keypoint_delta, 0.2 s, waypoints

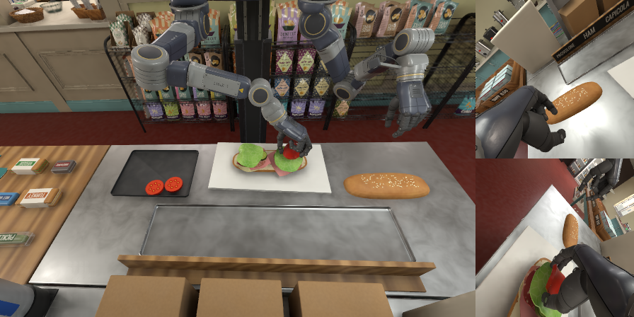R 153 548 521, -3 99 -17, 99 0 -17, 48, tips 15 15 124, 24 77 125, 6 80 126, -9 40 65, -21 39 59. L 446 461 517, -1 100 0, -4 0 100, 18, tips 15 -24 124, 15 -69 125, 6 -43 74, -10 -40 66, -21 -39 60. Base. Camera 617, -4 74 67, 100 5 0

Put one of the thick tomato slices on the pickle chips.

R500502500485499502514499497t500490500i500511500m500508499r500500501l500500501 L500500500501500496500500505t500500500i500500500m500500500r500500500l500500500 B500500500
